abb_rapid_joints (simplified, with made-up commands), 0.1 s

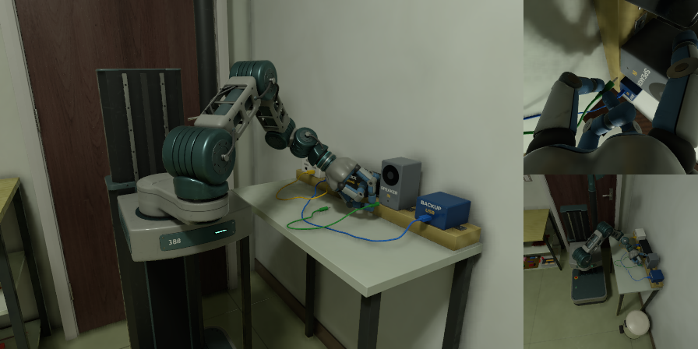R joints -14 -109 50 94 60 18 73, 226 535 74, 67 48 -57, 59 12 80, 2, tips 0 -27 156, 118 0 143, 0 -6 144, 24 0 98. Torso joints 553. Base. Camera 893 -165 421, -85 44 -28, 46 89 -1
MoveAbsJ [-14.4,-109.4,50.4,93.9,59.9,17.9,72.9], v10, fine, tool0;
g_MoveTo 2.0;
Set_thumb [0.0,-27.2,155.9];
Set_index [117.6,0.0,142.9];
Set_middle [0.0,-6.2,144.0];
Set_ring [24.1,0.0,98.0];
Set_torso [552.7];
Set_base [0.0,0.0,0.0];

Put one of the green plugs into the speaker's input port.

MoveAbsJ [-14.8,-108.8,50.8,93.4,60.0,17.5,72.6], v50, fine, tool0;
g_MoveTo 0.6;
Set_thumb [0.0,-10.7,147.9];
Set_index [117.9,0.0,142.9];
Set_middle [0.0,-19.9,131.5];
Set_ring [24.2,0.0,97.8];
